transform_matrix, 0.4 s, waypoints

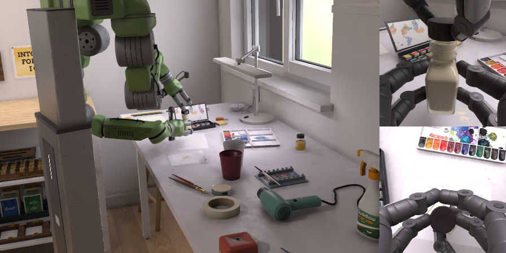R 482 207 151, 50 -17 -85, -31 -95 0, 0, tips 19 -8 139, 18 2 137, -18 21 146, -18 -22 146. L 458 203 75, 81 56 -18, 57 -82 0, 27, tips 18 21 145, 18 -22 146, -18 -23 146, -18 22 146. Base. Camera -527 -1574 649, 48 84 -27, 86 -51 -5
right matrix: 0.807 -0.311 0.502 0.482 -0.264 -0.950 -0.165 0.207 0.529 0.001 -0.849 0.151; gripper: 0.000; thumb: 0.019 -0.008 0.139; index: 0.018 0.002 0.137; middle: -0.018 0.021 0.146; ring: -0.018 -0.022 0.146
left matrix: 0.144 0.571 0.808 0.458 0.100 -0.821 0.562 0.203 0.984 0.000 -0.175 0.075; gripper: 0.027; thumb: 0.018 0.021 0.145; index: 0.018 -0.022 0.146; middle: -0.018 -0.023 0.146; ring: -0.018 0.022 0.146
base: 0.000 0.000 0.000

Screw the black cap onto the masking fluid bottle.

right matrix: 0.807 -0.311 0.502 0.482 -0.264 -0.950 -0.165 0.207 0.529 0.001 -0.849 0.145; thumb: 0.019 -0.009 0.140; index: 0.018 0.002 0.138; middle: -0.018 -0.005 0.135; ring: -0.018 0.004 0.135
left matrix: 0.143 0.571 0.809 0.458 0.100 -0.821 0.562 0.203 0.985 0.000 -0.174 0.075; gripper: 0.013; thumb: 0.018 -0.011 0.129; index: 0.019 0.024 0.118; middle: -0.017 0.024 0.117; ring: -0.017 -0.024 0.118
